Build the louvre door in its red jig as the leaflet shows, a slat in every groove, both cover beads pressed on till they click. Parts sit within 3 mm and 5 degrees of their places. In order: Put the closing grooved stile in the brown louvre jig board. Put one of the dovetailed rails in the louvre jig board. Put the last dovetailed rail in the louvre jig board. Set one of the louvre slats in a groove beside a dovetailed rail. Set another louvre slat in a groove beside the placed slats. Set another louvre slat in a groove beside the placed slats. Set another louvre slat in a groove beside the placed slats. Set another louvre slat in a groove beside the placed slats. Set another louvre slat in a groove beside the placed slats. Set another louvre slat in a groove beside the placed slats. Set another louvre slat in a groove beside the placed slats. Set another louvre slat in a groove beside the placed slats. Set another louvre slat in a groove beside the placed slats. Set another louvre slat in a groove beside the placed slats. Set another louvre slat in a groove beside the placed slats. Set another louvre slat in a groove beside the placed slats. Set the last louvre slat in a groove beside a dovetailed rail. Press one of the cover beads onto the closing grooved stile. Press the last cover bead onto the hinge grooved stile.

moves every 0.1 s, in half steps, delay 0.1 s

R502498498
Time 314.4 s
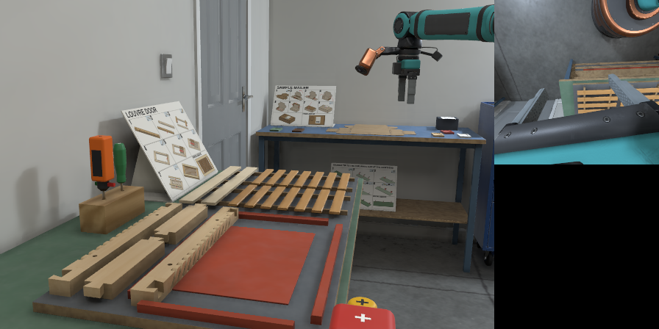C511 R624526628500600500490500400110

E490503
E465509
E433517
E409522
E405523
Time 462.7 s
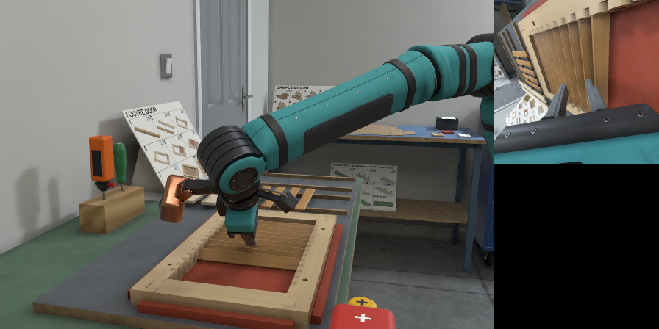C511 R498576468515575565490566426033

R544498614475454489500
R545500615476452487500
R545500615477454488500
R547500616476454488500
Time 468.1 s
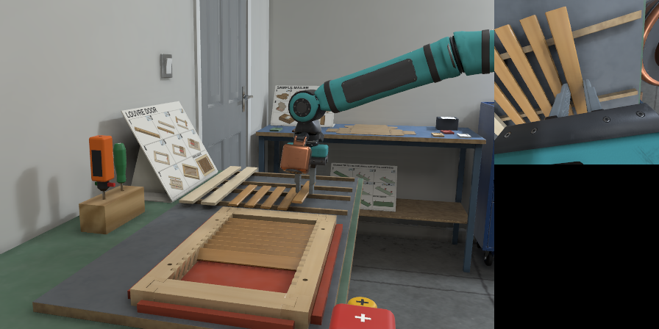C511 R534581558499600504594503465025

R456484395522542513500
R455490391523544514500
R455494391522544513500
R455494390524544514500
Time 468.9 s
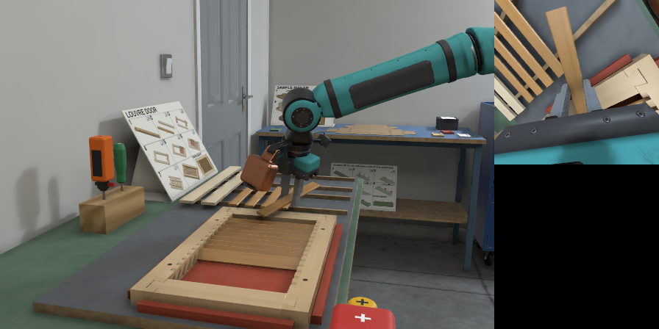C511 R521579528494595529569525432025

R458494392523544514500
R457494391524544513500
R458492391523544513500
R459492391524544514500
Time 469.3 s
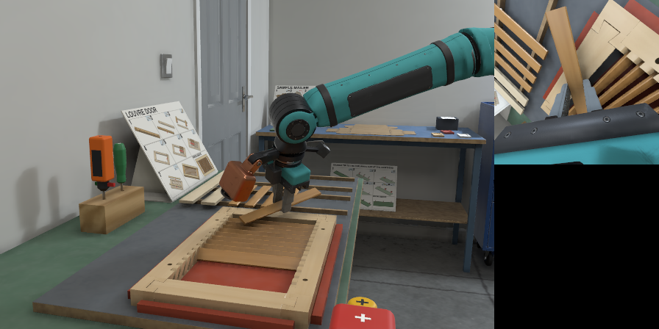C511 R515578512496591542550538422025

R459494390524544515500
R460494390525546513500
R461494389523546513500
R461492390523546513500
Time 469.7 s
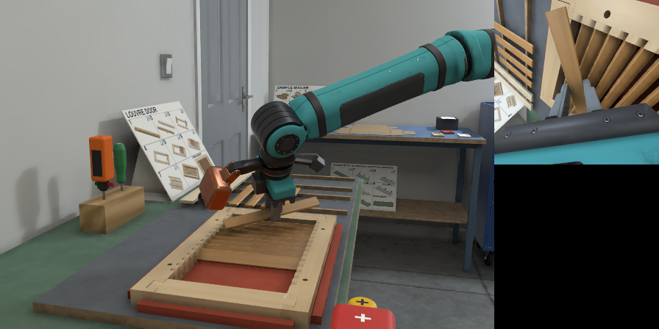C511 R508577496501584554528551419025

R461494389524544512500
R461492390524544512500
R462496390524544512500
R465500394523542512500
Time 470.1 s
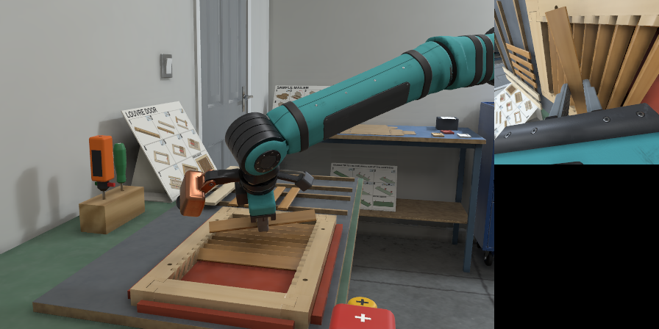C511 R502576479510578562505562422025

R469510407522538511500
R477524427516530507500
R485528451511520505500
hold
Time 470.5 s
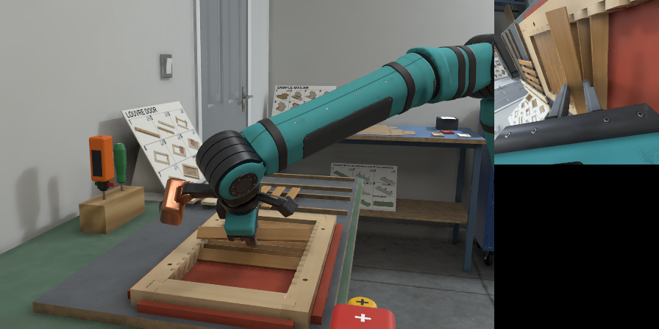C511 R497579465518572568487570430025

R498510490502506502500
hold
hold
hold
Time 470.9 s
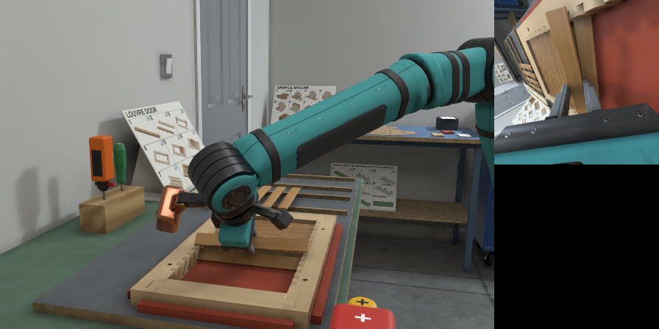C511 R496581462520570568484571431025

hold
hold
hold
R503496505
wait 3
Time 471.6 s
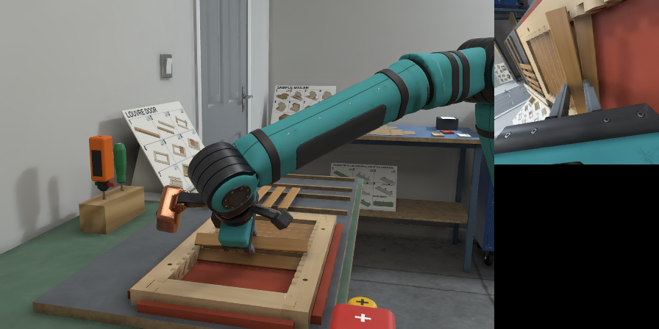C511 R497581463520570568483571431025

hold
R500502498498500500500
R499506494494500501500
R498510490
R498508490
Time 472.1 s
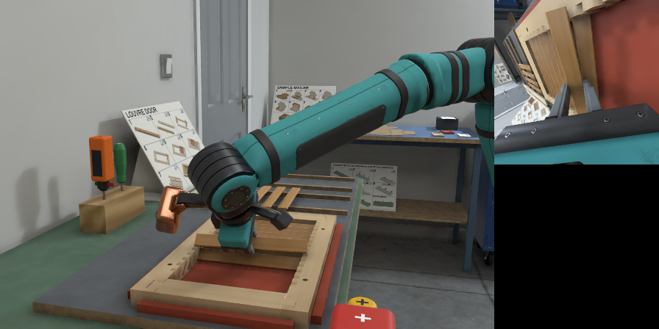C511 R496581462520571567483570431025

R497506495
R497502497
R498502499501502504500
R499504496501504506500
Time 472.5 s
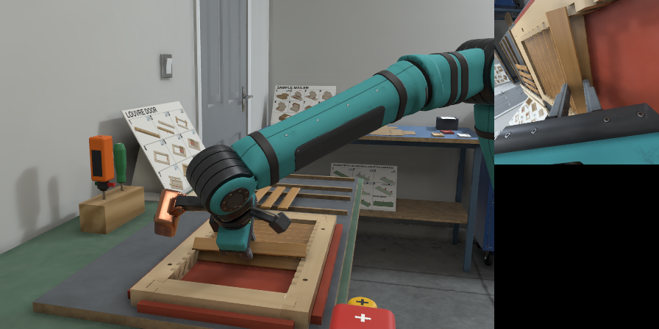C511 R496583461520572566483569430025

R498508492
R498512486
R498514486
R498512486
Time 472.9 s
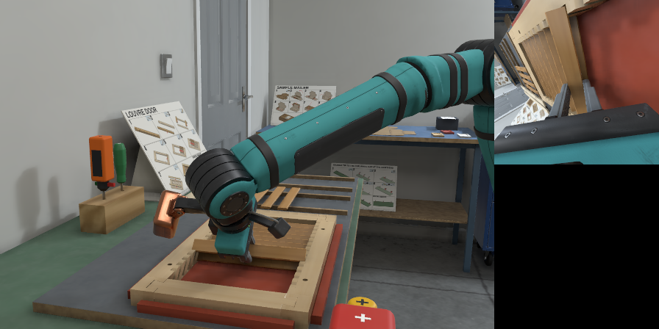C511 R495584460519572567480569431025

R500508492
hold
hold
hold
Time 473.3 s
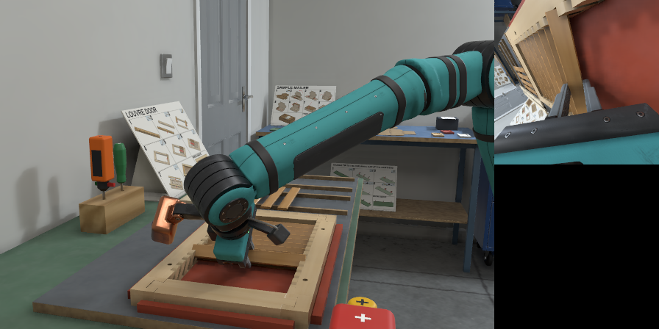C511 R495586458519572567480569431025

R501498502500500500510
R501498502500500500508
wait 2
R502494499
R499476490
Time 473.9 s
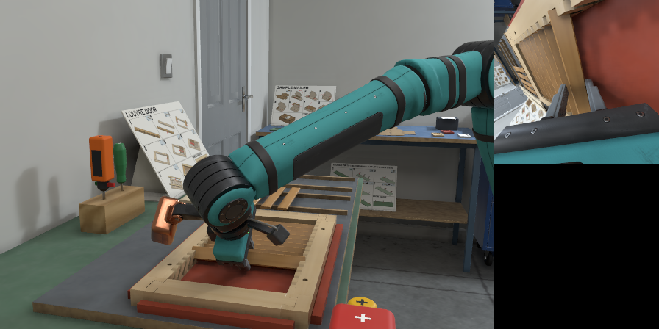C511 R495586458519572567480569431033

R498456484
R502440506495490497500
R511438538488478495500
R521452577483466490500
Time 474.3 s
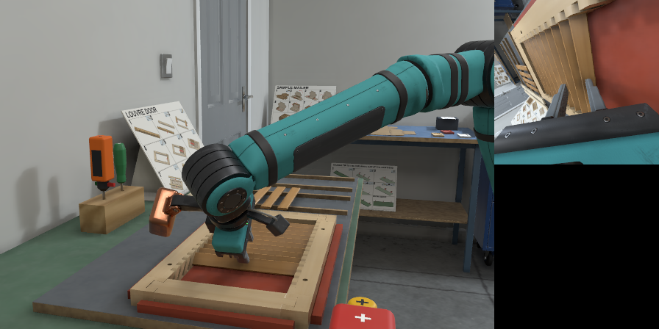C511 R494580457518573566482569430033

R528472604479460490500
R532490618478456487500
R533498624477454488500
R536500626476454488500
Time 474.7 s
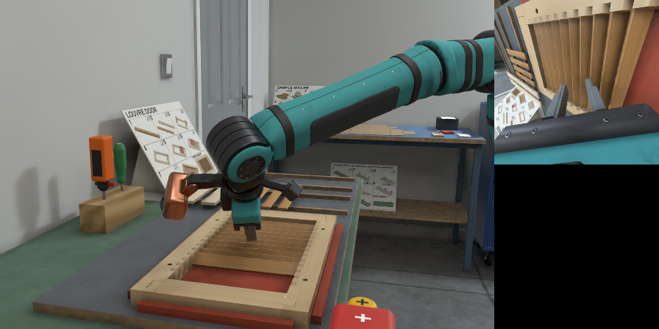C511 R498576472510578561501561421033

R536498625477454489500
R536498624477454489500
R536500624476454489500
R536500624476454489500
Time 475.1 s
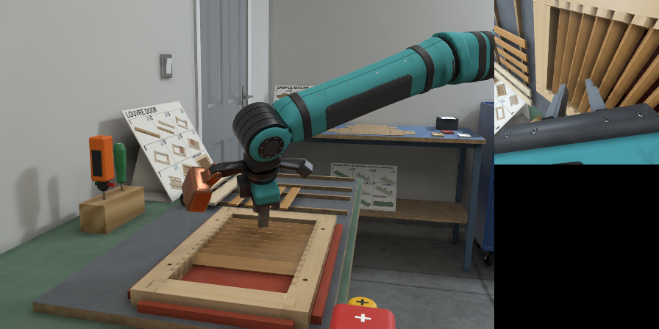C511 R503577490502585552525550417033

R537500625477454488500
R539498625477454488500
R537500623477452488500
R539500624476454489500
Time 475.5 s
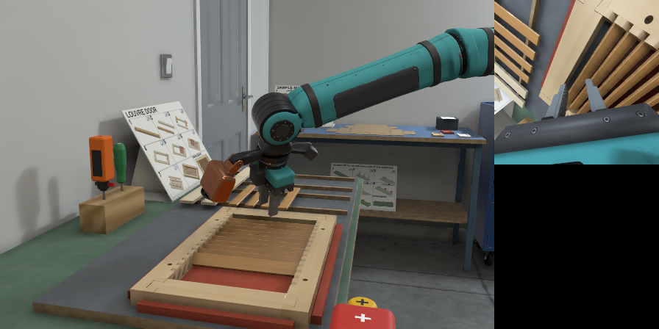C511 R508577509496591541548538421033

R538498624476454489500
R539498622478454489500
R539500622478454489500
R539498622478454488500
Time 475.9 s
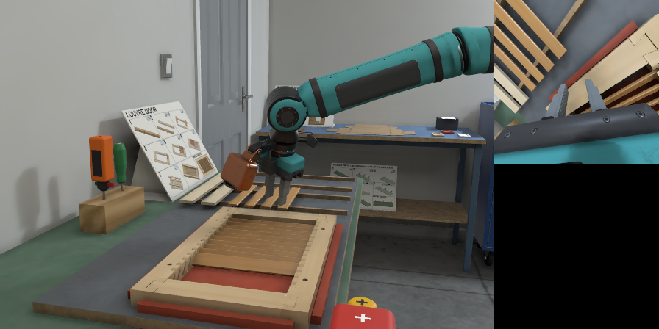C511 R514577528493596528568525431033

R540498622478454488500
R540498623478454487500
R541500622478454487500
R540504620478454488500
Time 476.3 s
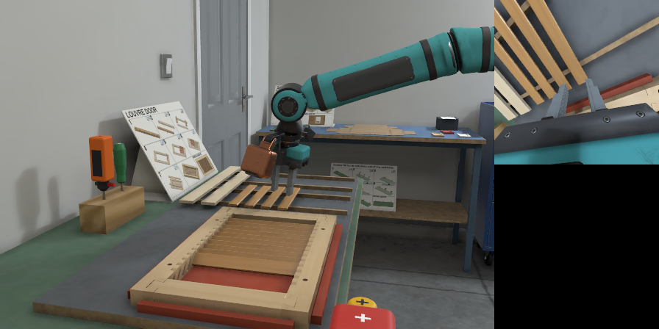C511 R519577546494599514584512448033

R538508614480456489500
R534518595484464490500
R527528573488472492500
R518524542492484495500
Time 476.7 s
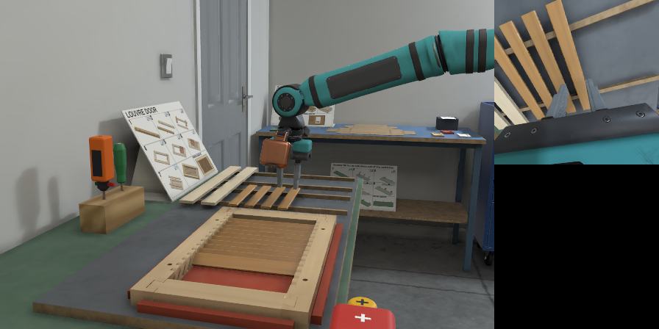C511 R525579563498600503594503467033

R510514522
hold
hold
hold
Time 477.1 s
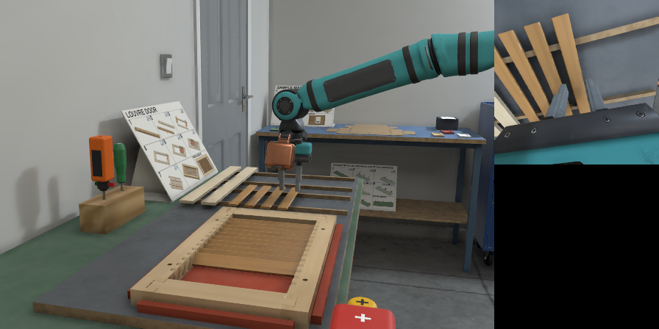C511 R526582567500600500596500472033

hold
hold
hold
R501498496
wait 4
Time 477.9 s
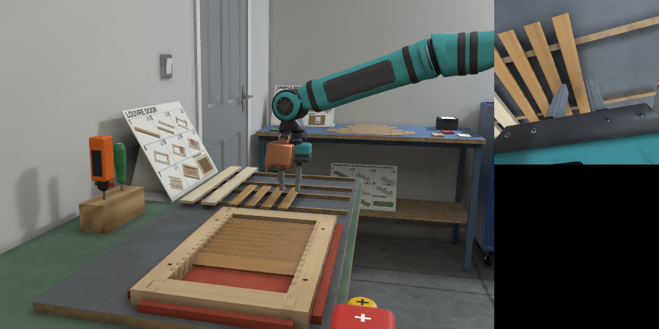C511 R526582567500600500596500471033

R503510497500498500500
R503524495
R503534497
R503534497
R503524497
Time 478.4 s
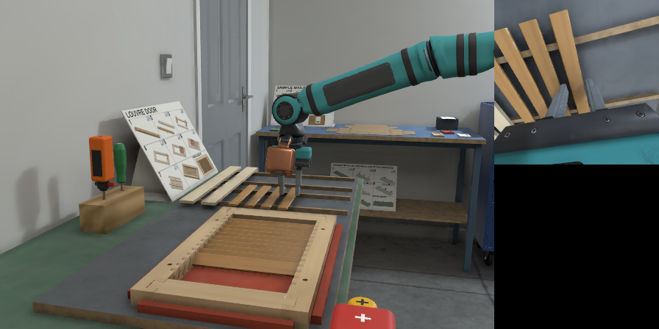C511 R526586566500600500596500472033

R501512498
hold
hold
hold
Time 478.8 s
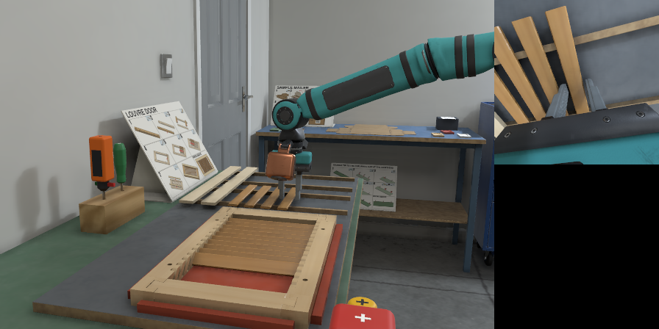C511 R526588566500600500596500472033

R502498499500500500467
hold
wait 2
R501494498
R501472496
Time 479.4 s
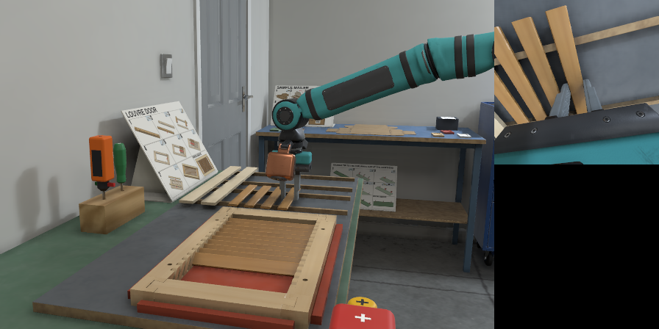C511 R526588567500600500596500472025

R499450488502502501500
R489440462507514504500
R480446431514526506500
R471464404519536509500
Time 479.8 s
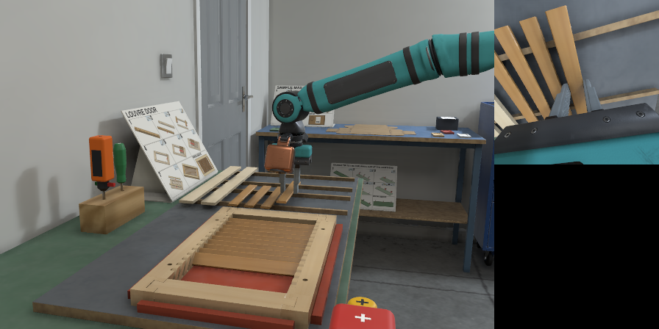C511 R525582564499600502595501469025

R467480391523540511500
R465488385523542514500
R465492382523544516500
R464494381524544515500
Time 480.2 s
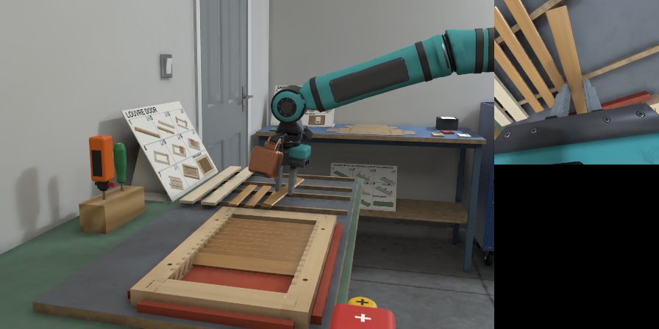C511 R520579548496599514586511451025

R466494381523544514500
R465494381523544513500
R466494380524544515500
R467494381523544515500
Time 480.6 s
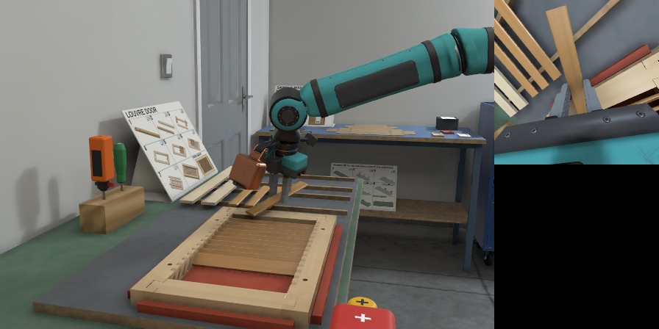C511 R514579528494595529569525432025

R466492380522544515500
R466492381523544513500
R467492381523546514500
R468494382523546512500
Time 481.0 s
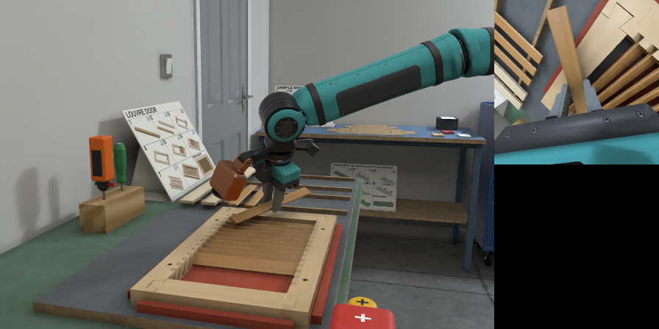C511 R509578513495591540553537423025

R470494382524546514500
R469494381524544514500
R470494380524544514500
R470494381523544512500
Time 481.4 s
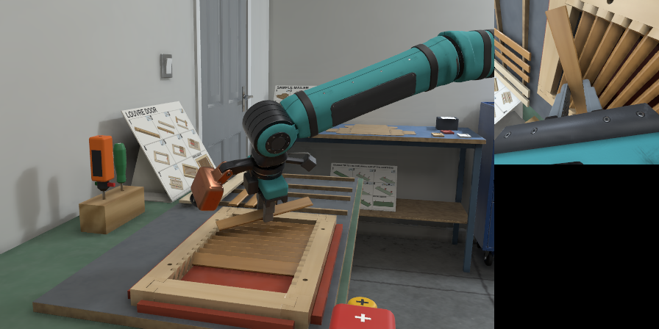C511 R504577495500585552530549419025

R470492381523546512500
R471492380524546511500
R472494380524544513500
R474498383525544511500
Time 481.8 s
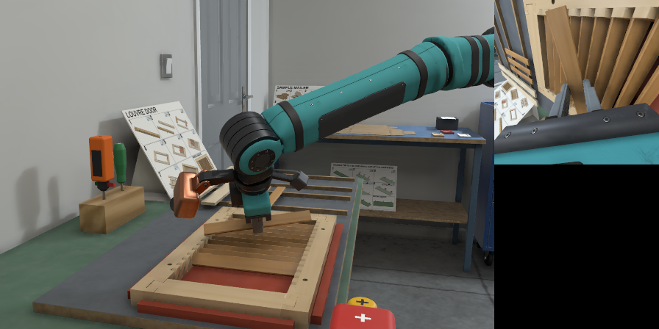C511 R500576476509579561507561421025

R475504390521542511500
R478518410518534508500
R485528433513526507500
R492526461
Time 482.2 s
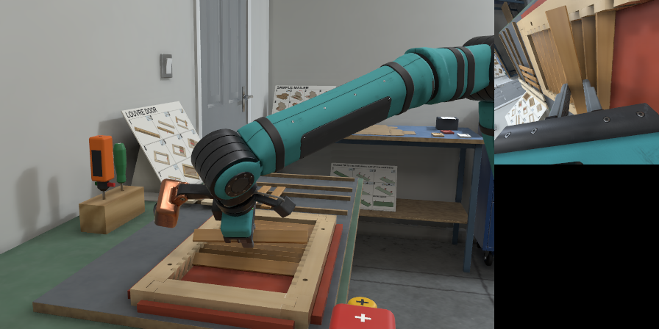C511 R495578460518572567488569429025

hold
hold
hold
R500498502500500500500
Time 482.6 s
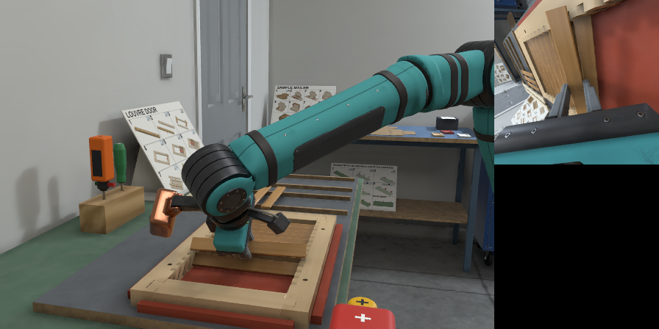C511 R495581456520571568483570431025

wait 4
R503496505
hold
hold
hold
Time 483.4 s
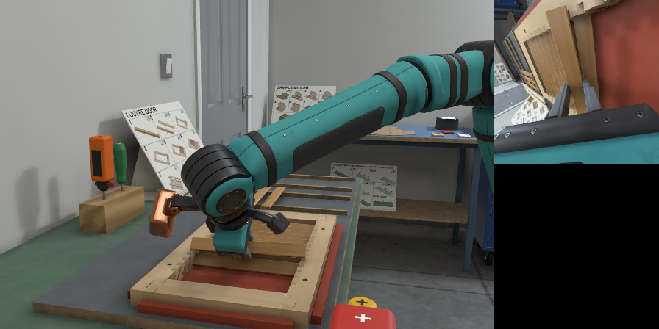C511 R495581457520571568484570431025

hold
R499502496498500500500
R498506492497500503500
R497508488
R498508490
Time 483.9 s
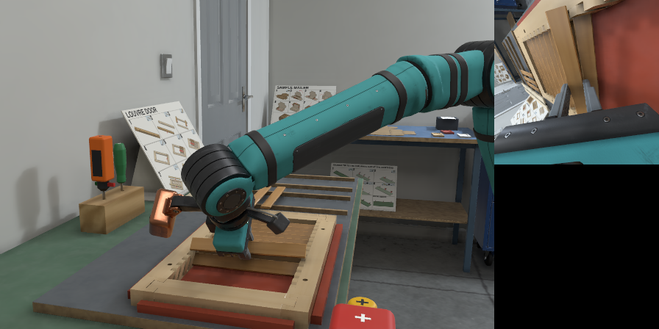C511 R494582456520572567483570430025

R497504495498500500500
R496502499498500500500
R498502499499502502500
R499504496501504504500
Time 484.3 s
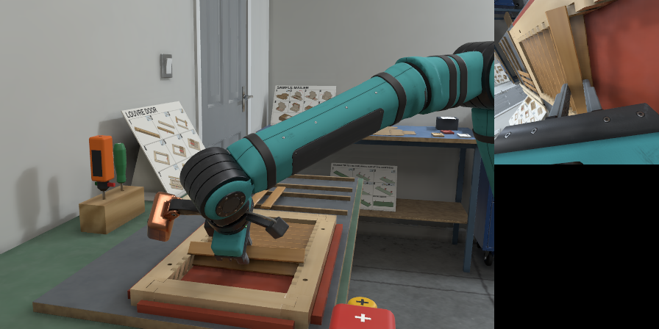C511 R494583455519572566483569430025

R498508492501504504500
R499512488
R498514486
R498514486
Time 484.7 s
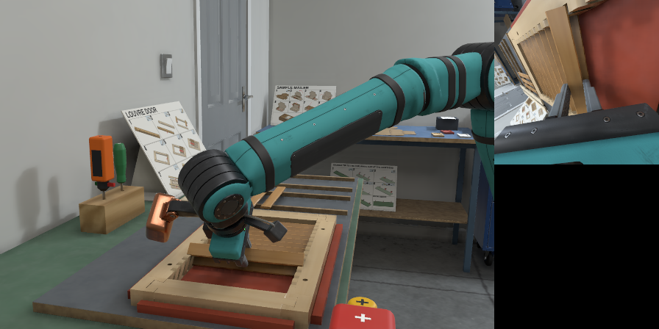C511 R493584454519572566480569430025

hold
hold
hold
hold
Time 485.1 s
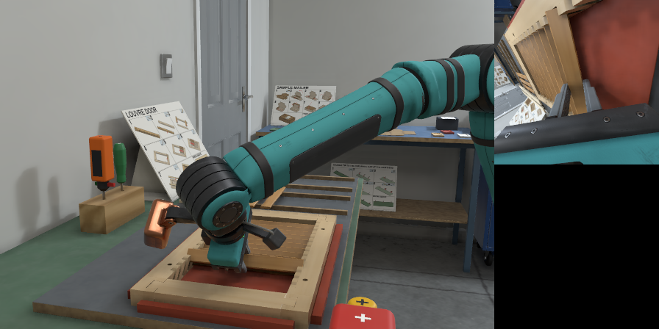C511 R493586452519572566480569430025

R502498501501500502510
R502498501501500502508
hold
hold
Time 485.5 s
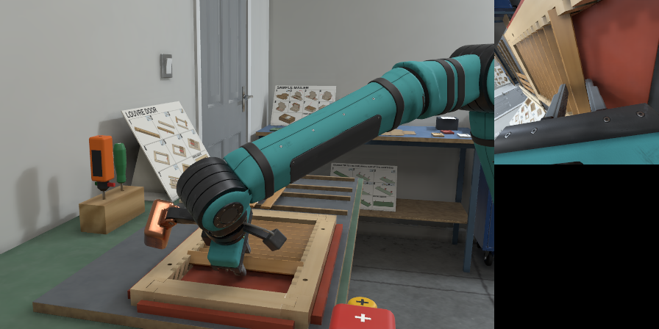C511 R493586452519572567480569431033

R500494500
R497476490
R496456485498498499500
R500442506495490497500
R506438542488478493500
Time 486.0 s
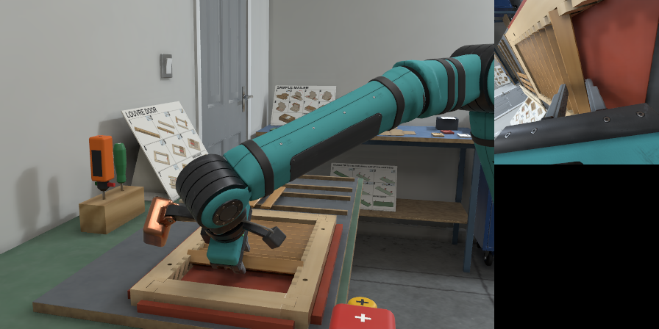C511 R492584451519572566480569430033

R515454585483468492500
R519472613479460488500
R523488628478456489500
R524496632477454488500
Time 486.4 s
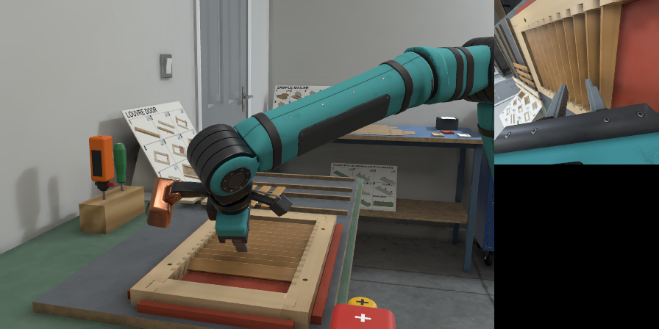C511 R493576460513576563493564424033

R526498636478454488500
R528500636477454489500
R526500635477454489500
R528500634476454489500
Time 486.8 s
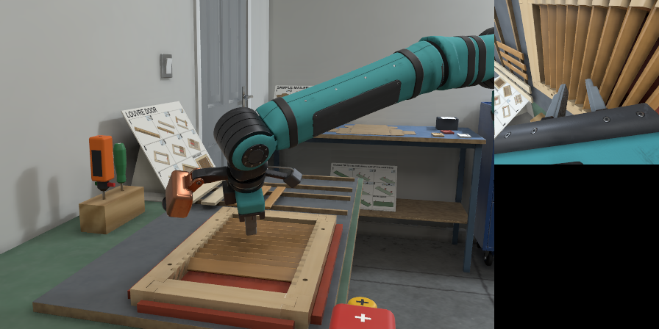C511 R497577482503584555519553417033

R527500634476454489500
R527500634476454490500
R528498635477452488500
R528500634477452489500
